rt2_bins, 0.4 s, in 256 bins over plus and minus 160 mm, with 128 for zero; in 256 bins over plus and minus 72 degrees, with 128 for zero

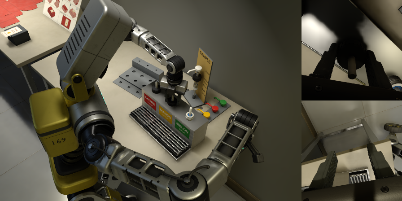R 449 -340 244, 0 0 -100, -96 -29 0, 50. L 434 64 167, 1 1 -100, 70 -71 -1, 44. Base. Camera -2 -694 1062, 28 64 -72, 92 -40 0

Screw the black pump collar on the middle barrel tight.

0 128 128 128 128 128 128 140 128 128 129 128 128 106 166 128 128 128
